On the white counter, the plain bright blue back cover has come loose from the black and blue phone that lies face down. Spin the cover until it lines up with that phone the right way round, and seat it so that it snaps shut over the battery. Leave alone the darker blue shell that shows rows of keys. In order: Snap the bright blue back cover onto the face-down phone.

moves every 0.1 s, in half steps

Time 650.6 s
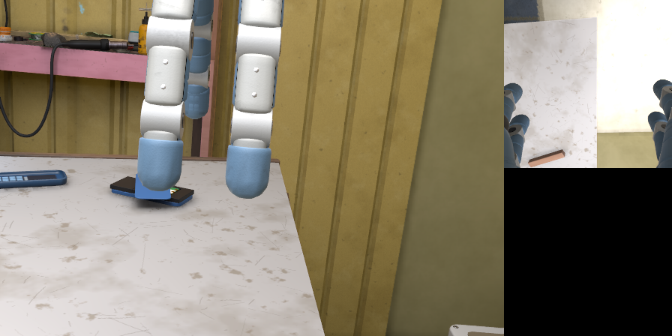C516 R500517329501600500499500400126t518426647i518574647m482574647r482426647e583415348

hold
R500502510500504500500t500504500i500496500m500496500r500504500
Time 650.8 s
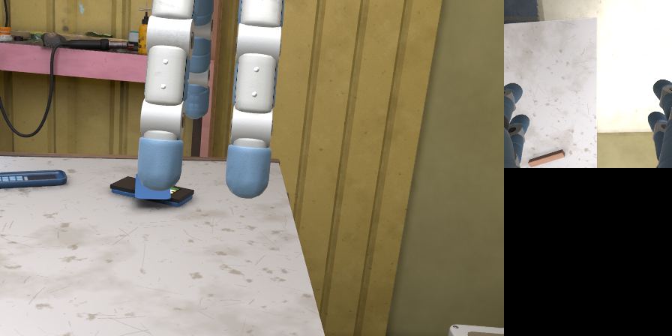C516 R500517329501600500499500400126t518426647i518574647m482574647r482426647e583415348

R498502524500510500500t500507500i500493500m500493500r500507500
R497504544500520500500t500510500i500490500m500490500r500510500
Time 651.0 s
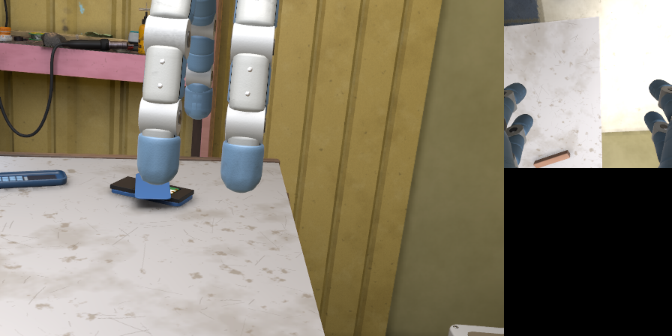C516 R499517332501600500495500400120t518432647i518568647m482568647r482432647e584415348

R496506562500528500500t500510500i500490500m500490500r500510500
R495508575500534500500t500509500i500490500m500490500r500510500
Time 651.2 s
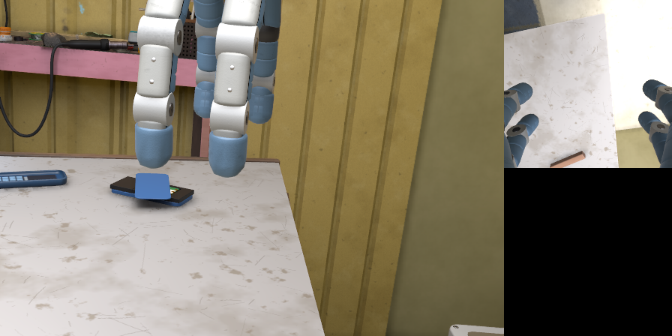C516 R499518339501600500484500401107t518438647i518562647m482562647r482438647e584415348

R493510583500536500500t500507500i500489500m500489500r500510500
R496510587500538500500t500505500i500489500m500489500r500511500
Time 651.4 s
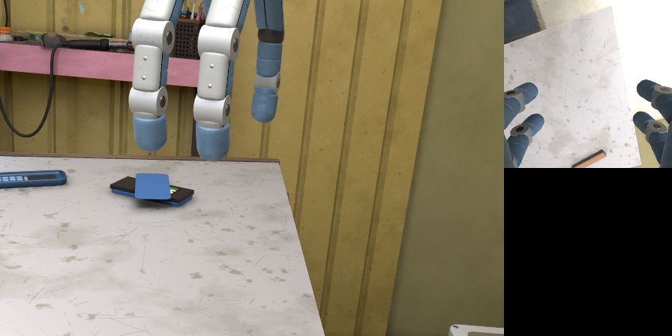C516 R499519347501600499471499404096t518443647i518555647m482555647r482444647e584415347

R494510588503540500500t500505500i500489500m500489500r500511500
R494510588503540500500t500506500i500489500m500489500r500511500
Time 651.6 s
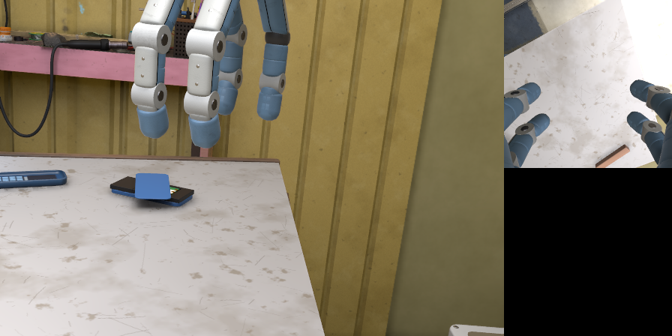C516 R498520356501600500458500409087t518446647i518549647m482549647r482451647e583415347

R493510586503538500500t500507500i500489500m500489500r500511500
R496510587500538500500t500508500i500496500m500496500r500509500
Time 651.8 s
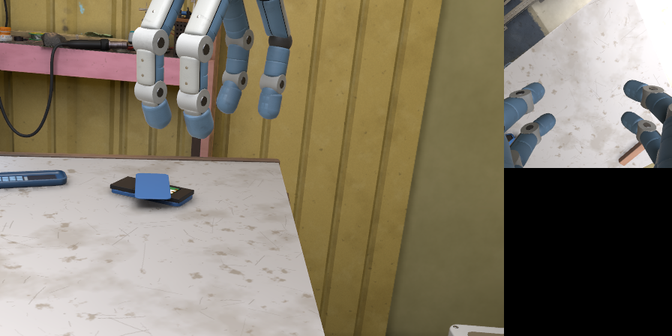C516 R498521365500600500446500416076t518450647i518542647m482542647r482457647e581415348

R493512586500538500500t500509500i500496500m500496500r500504500
R494512588500540500500t500509500i500496500m500496500r500503500
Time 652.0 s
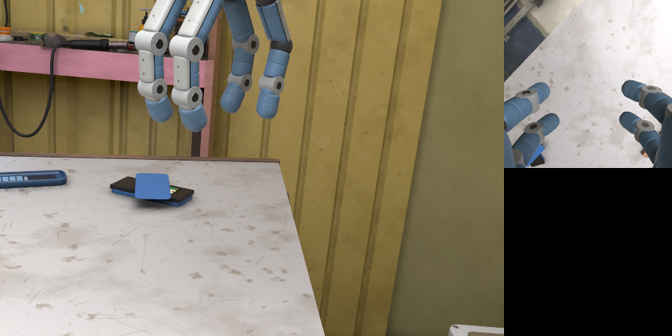C516 R497522374500600499435499424069t518456647i518541647m482541647r482460647e578415349

R493512586503538500500t500498500i500498500m500498500
R496514587503538500500t500508499i500482497m500482497r500517497
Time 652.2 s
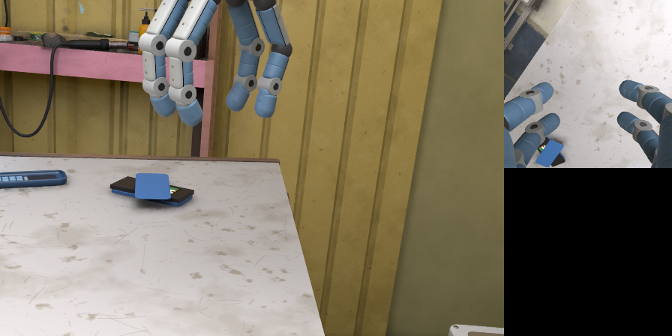C516 R497524383500600499425500433066t518456647i518539647m482539647r482461647e574416350

R493514586503538500500t500502500i500499500m500499500r500501500
R496514587502540499500t500504500r500498500
